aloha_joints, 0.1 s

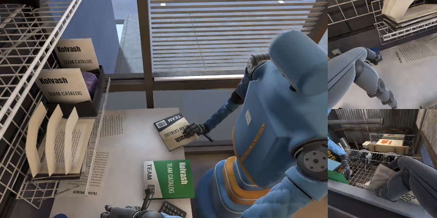R joints -1 21 -31 61 5 84 13, 369 -162 759, 78 63 0, 0 0 100, 20, tips 17 30 124, 25 67 125, 6 67 125, -14 66 122. L joints 49 24 -12 76 44 -72 17, 680 269 938, 6 -42 -91, -100 -3 -5, 96, tips 17 13 122, 29 -106 123, 6 -107 125, -18 -107 121. Torso joints 349. Camera 534 515 1758, -3 -67 -74, -100 4 0
[0.858, 0.420, -0.216, 1.332, 0.767, -1.257, 0.290, 1.00, 0.017, 0.013, 0.122, 0.029, -0.106, 0.123, 0.006, -0.107, 0.125, -0.018, -0.107, 0.121, -0.025, 0.375, -0.550, 1.065, 0.096, 1.459, 0.223, 0.21, 0.017, 0.030, 0.124, 0.025, 0.067, 0.125, 0.006, 0.067, 0.125, -0.014, 0.066, 0.122, 0.349]

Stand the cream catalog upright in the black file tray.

[0.858, 0.420, -0.216, 1.333, 0.767, -1.257, 0.291, 1.00, 0.017, 0.013, 0.122, 0.029, -0.106, 0.124, 0.006, -0.107, 0.125, -0.018, -0.107, 0.121, -0.026, 0.375, -0.550, 1.068, 0.096, 1.458, 0.224, 0.01, 0.021, 0.063, 0.110, 0.023, 0.048, 0.118, 0.006, 0.055, 0.121, -0.013, 0.059, 0.120, 0.348]
